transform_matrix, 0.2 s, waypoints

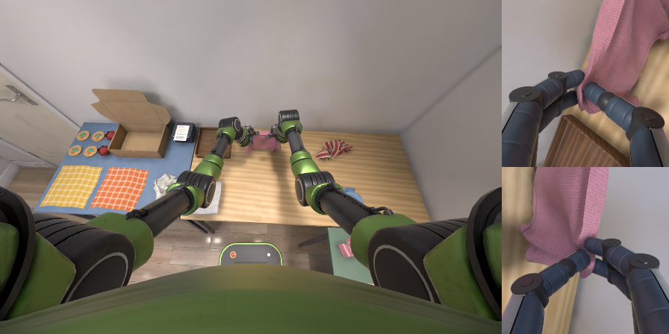R 725 -128 190, 62 21 -76, 72 24 65, 0, tips 0 -4 144, 12 7 148, -12 10 145. L 724 -2 189, 69 -33 -65, -72 -24 -64, 0, tips 0 7 144, 12 -9 148, -12 -12 146. Base. Head 0 63. Camera 100 0 1023, 45 0 -89, 0 -100 0
right matrix: -0.316 0.722 0.616 0.725 0.949 0.240 0.206 -0.128 0.001 0.649 -0.761 0.190; gripper: 0.000; thumb: 0.000 -0.004 0.144; index: 0.012 0.007 0.148; middle: -0.012 0.010 0.145
left matrix: -0.054 -0.724 0.687 0.724 -0.912 -0.245 -0.329 -0.002 0.407 -0.644 -0.647 0.189; gripper: 0.000; thumb: 0.000 0.007 0.144; index: 0.012 -0.009 0.148; middle: -0.012 -0.012 0.146
base: 0.000 0.000 0.000
head: 0.001 1.099

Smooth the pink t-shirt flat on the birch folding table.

right matrix: -0.322 0.727 0.607 0.705 0.947 0.246 0.207 -0.128 0.001 0.641 -0.768 0.170; thumb: 0.000 0.024 0.126; index: 0.012 -0.020 0.132; middle: -0.012 -0.009 0.136
left matrix: -0.051 -0.729 0.683 0.704 -0.912 -0.245 -0.329 -0.002 0.407 -0.640 -0.652 0.169; thumb: 0.000 -0.021 0.126; index: 0.012 0.018 0.133; middle: -0.012 0.010 0.135
base: 0.000 0.000 -0.001
head: 0.008 1.099
